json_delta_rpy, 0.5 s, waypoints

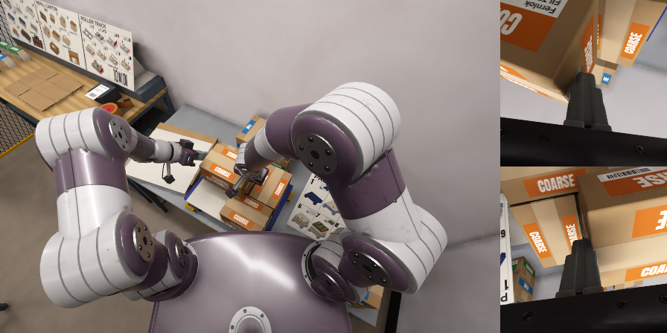R 345 -5 327, 29 -2 -96, 45 89 12, 0. L 438 163 326, 39 -60 -70, 65 72 -25, 0. Base. Head 0 58. Camera 10 1 940, 53 0 -85, 0 -100 0

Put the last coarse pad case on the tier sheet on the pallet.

{"right": {"position": {"x": -14.1, "y": 113.8, "z": -28.0}, "rotation": {"roll": 2.7, "pitch": -1.0, "yaw": 0.2}}, "left": {"position": {"x": -20.1, "y": 99.1, "z": -32.1}, "rotation": {"roll": 0.5, "pitch": 0.2, "yaw": 0.0}}, "head": {"pan": -0.1, "tilt": 0.0}}
